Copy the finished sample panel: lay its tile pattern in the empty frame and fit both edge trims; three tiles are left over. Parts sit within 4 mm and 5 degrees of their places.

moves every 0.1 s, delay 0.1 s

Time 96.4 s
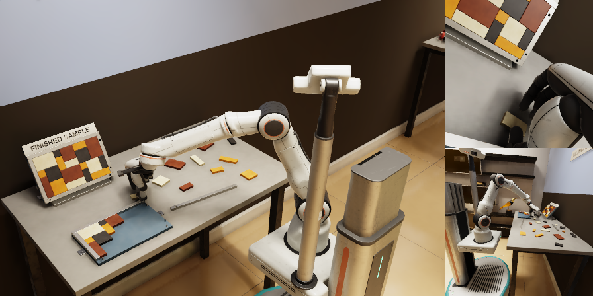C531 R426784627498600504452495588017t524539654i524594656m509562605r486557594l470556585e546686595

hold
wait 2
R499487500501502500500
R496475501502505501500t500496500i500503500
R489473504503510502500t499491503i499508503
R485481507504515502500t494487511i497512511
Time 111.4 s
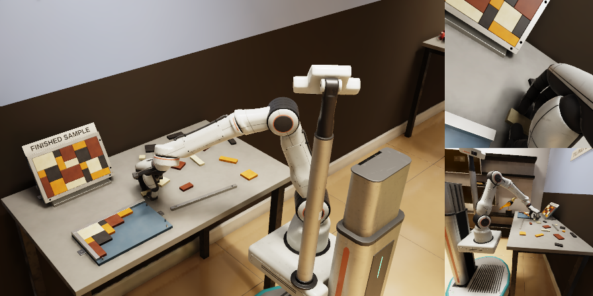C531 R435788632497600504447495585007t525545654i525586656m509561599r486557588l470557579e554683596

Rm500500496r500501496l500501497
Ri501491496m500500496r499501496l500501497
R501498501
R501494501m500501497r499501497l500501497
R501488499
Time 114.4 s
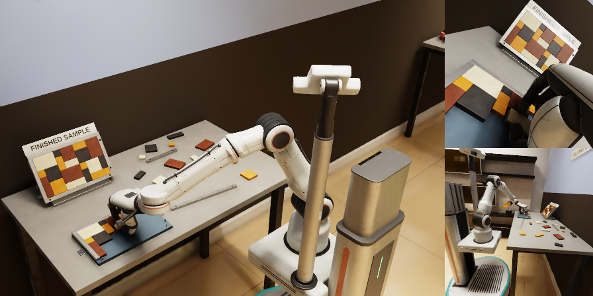C531 R420783578484597518436476573008t525545654i525585656m509564589r486560580l469560572e545688579

R497499500t500503499i500498499
R498499500t500499500i500501500r500499500
R499497501t500498500r500499500
R500497501500500500500t500498500i500502500
Rt500497500i499505500m500499504r500499503l500499502
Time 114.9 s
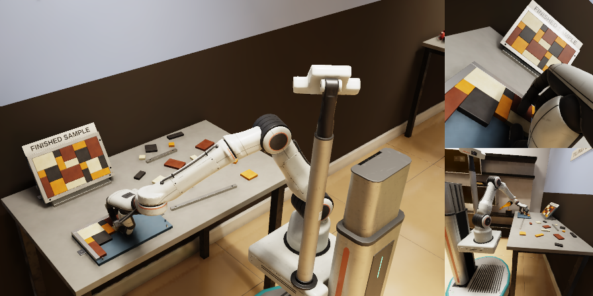C531 R418784578484597518436476573009t524544654i525586656m509564589r486560580l469560572e544689579

Rt500499500m500499508r500497504
R501499500m500499508r500498508l501497507
Rm500500509l501499504
R501497500m499500508r500500504l501498507
R502492500r500500503l501499506
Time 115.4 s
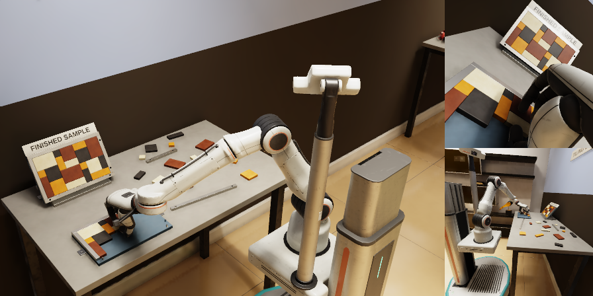C531 R418783578484597518436476573013t524542654i524591656m509562599r486557588l469557578e544688579

R502485501t500497500i500503500r500500503l501498504
R502478513500502500500t499492500i499508500m500500501r500500503l500500502
R502477528499503499500t498487507i498512507m500500501r500500503l500500501
R502484540498504499500t496488511i497512511
R503491548498505499500i498507508
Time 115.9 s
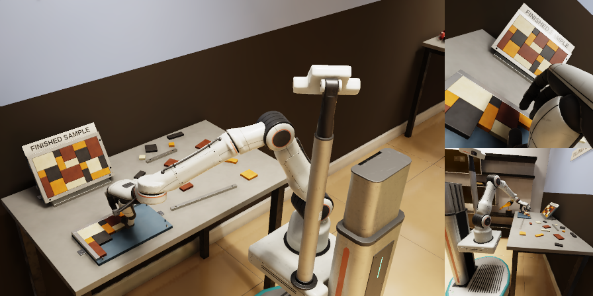C531 R418775584485597518438476575026t523534656i523600659m509562605r486557592l470555584e547686581

R503495552499506498500t497499503
R503495552499505499500t498500501
R503496551499505499500
R503496552499506499500t502498501
R502497551499506499500
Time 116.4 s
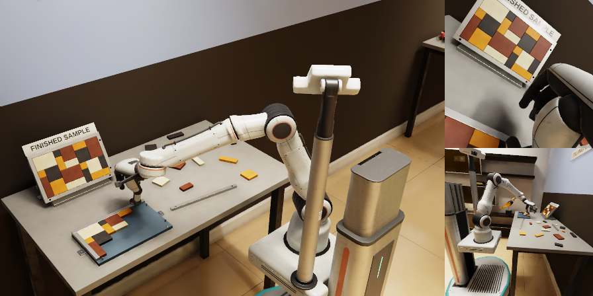C531 R420772609489598516444481580036t519527665i521607667m509562605r486557593l470555584e550684590

R502497552499506499500
R503498552499506499500
R503498550499505500500
R503498551499505500500
R503499551499506499500
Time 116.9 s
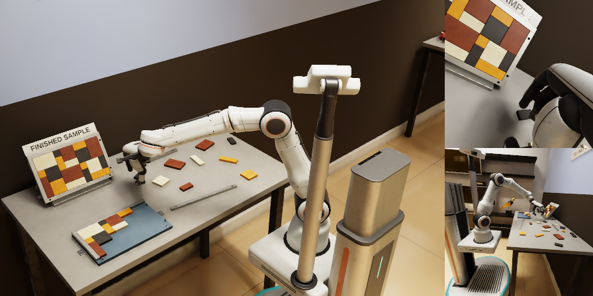C531 R422771637493599513452485587038t521525666i521607667m509562605r486557593l470555584e548685597

R503501551499506499500
R503502551499505500500
R503503552499505500500
R503503551499506500500
R503504550499506500500
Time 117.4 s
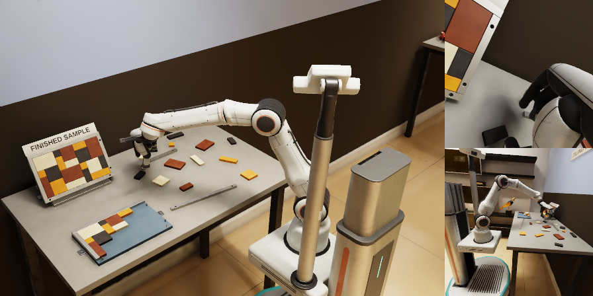C531 R425772669496599509462490592038t521525666i521607667m509562605r486557593l470555584e543689606

R503505550500505500500
R503506551500505500500
R503507551499506500500
R503507550499506500500
R502507547499505500500
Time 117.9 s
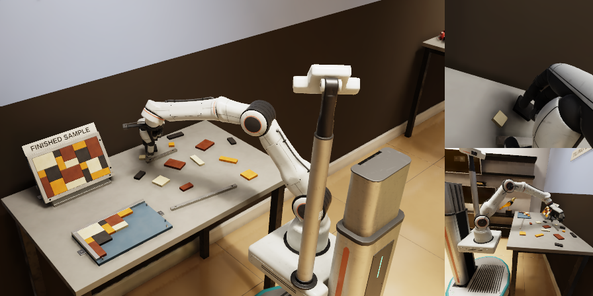C531 R427776697498600506472494596038t521525666i521607667m509562605r486557593l470555584e535696618

R502506537499504500500
R502504527
R502501513501501501500
R501499504
hold
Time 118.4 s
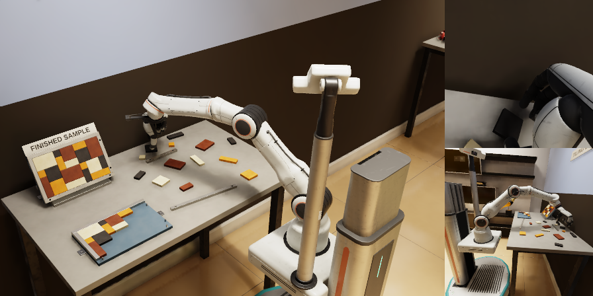C531 R428780714499600504477496597038t521525666i521607667m509562605r486557593l470555584e530704627

hold
R499504498
R497508498
R497511498
R499510499t501503495i501497495
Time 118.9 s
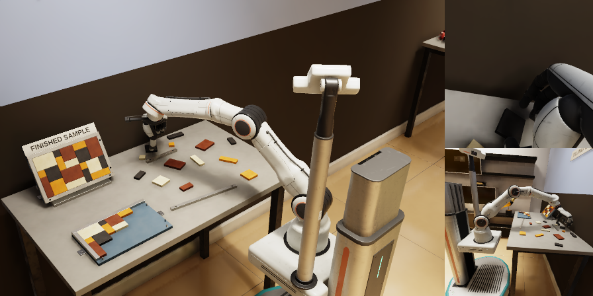C531 R427782714499600504477495597038t521525666i521607667m509562605r486557593l470555584e530705627

R501509500t502505490i502495491
R502508500t502505490i502496491
R501507500t501504494i501496495
R501506500t500503498i500495499
Rt500501501i500495500
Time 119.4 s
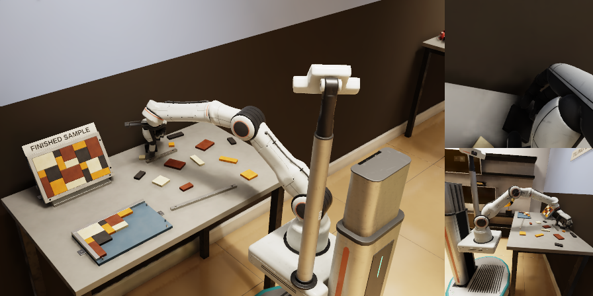C531 R427787714499600504478495597029t523531656i524601657m509562605r486557593l470555584e529706628

R502501500t500500503i500499500
Rt500503502i501497499m500500497r500501498l501500498
Rt500504500i501496499m500500496r500501496l501501497
Rt501505497m500500496l501501497
Ri500496499m500500497r499500497l500501497
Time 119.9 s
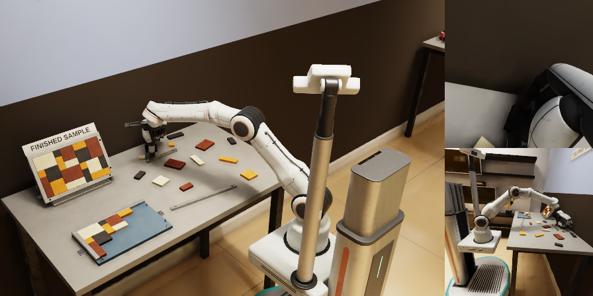C531 R427788714499600505477495597027t523532657i524599656m509562602r486558591l470556582e529706628

hold
Rm500500498r500501498
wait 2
R502499500t500502500i500498500
R502497500t499500500i500499500m500500501r500499500
R501496500t500499501i500501500
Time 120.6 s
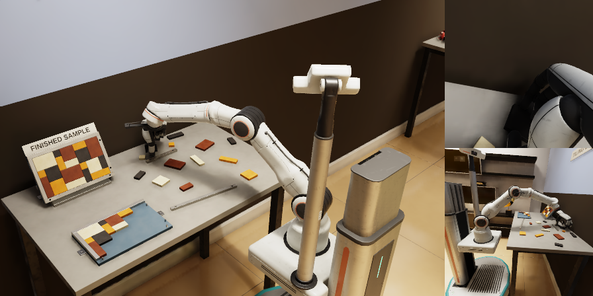C531 R427788714499600505477495597027t523532655i523599656m509562599r486558588l470557579e529706628

R501495500t498500502i500502500
R501494499t501498506i499503502
R502494500t496495511i498506510m500500502r500500503l500499502
R501494500t497496507i498506510m500500504l500500502
R501495500t497499501m500500504r500500503l500500502
